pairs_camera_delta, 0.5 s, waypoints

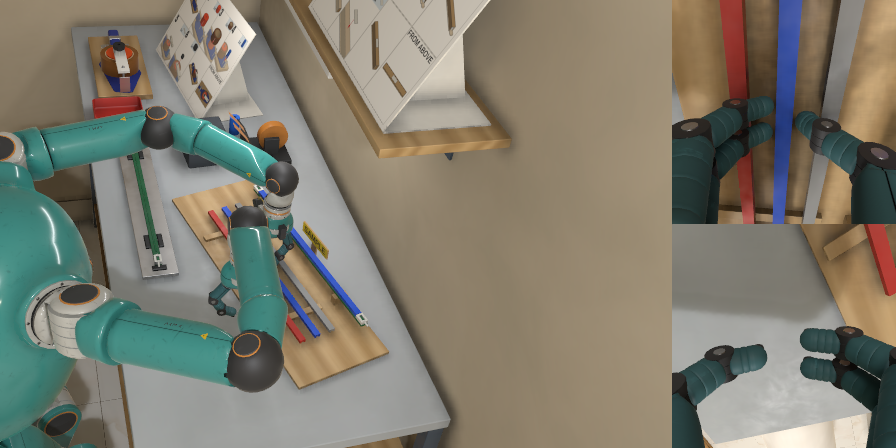R -185 181 1616, -12 76 64, 99 5 12, 22, tips 0 -21 130, 12 19 131, -12 19 131. L -153 86 1846, -17 77 62, 84 -21 50, 17, tips 0 18 145, 12 -16 147, -12 -16 147. Base. Camera 1310, 13 -75 -64

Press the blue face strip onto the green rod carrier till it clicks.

R: position x=+0 y=+0 z=+0 grip=+1 thumb thumb_x=+0 thumb_y=+0 thumb_z=+0 index index_x=+0 index_y=+0 index_z=+0 middle middle_x=+0 middle_y=+0 middle_z=+0 | L: position x=-1 y=+4 z=+3 grip=-10 thumb thumb_x=+0 thumb_y=-5 thumb_z=+0 index index_x=+0 index_y=+5 index_z=+0 middle middle_x=+0 middle_y=+5 middle_z=+0 | base forward=+0 left=+0 turn_left=+0.0
